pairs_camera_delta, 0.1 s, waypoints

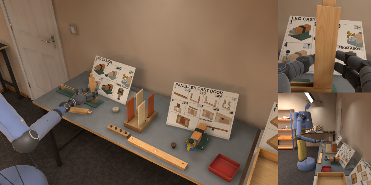R -356 -16 1822, 59 -44 67, 81 30 -51, 42, tips 0 -33 176, 15 32 178, -15 32 178. Base. Camera 1101, -2 -84 -54

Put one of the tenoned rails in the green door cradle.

position x=-3 y=+0 z=-3 rotation rx=+0.2 ry=-0.2 rz=+0.2 grip=+17 thumb thumb_x=+0 thumb_y=-9 thumb_z=+0 index index_x=+0 index_y=+9 index_z=+0 middle middle_x=+0 middle_y=+10 middle_z=+0 | base forward=+0 left=+0 turn_left=+0.0
